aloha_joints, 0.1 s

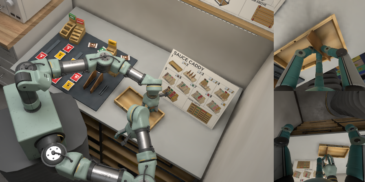R joints 92 47 -74 123 -127 131 120, 402 -208 238, 0 0 -100, 0 100 0, 142, tips 0 -82 147, 71 41 147, -71 41 147. L joints 85 1 -97 53 -119 96 -43, 603 -11 68, 1 -1 -100, 40 -92 2, 5, tips 0 14 147, 7 -5 146, -7 -5 146. Torso joints 340. Base. Camera 60 -706 1575, 29 46 -84, 90 -42 9
[1.480, 0.016, -1.684, 0.921, -2.084, 1.683, -0.759, 0.03, 0.000, 0.014, 0.147, 0.007, -0.005, 0.146, -0.007, -0.005, 0.146, 1.608, 0.815, -1.286, 2.145, -2.211, 2.288, 2.095, 1.00, 0.000, -0.082, 0.147, 0.071, 0.041, 0.147, -0.071, 0.041, 0.147, 0.340, 0.000, 0.000, 0.000]

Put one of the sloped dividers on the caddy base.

[1.524, 0.029, -1.682, 0.954, -2.070, 1.720, -0.759, 0.04, 0.000, 0.013, 0.146, 0.006, -0.005, 0.145, -0.006, -0.005, 0.145, 1.608, 0.815, -1.286, 2.146, -2.211, 2.288, 2.095, 1.00, 0.000, -0.082, 0.147, 0.071, 0.041, 0.147, -0.071, 0.041, 0.147, 0.341, 0.000, 0.000, 0.000]
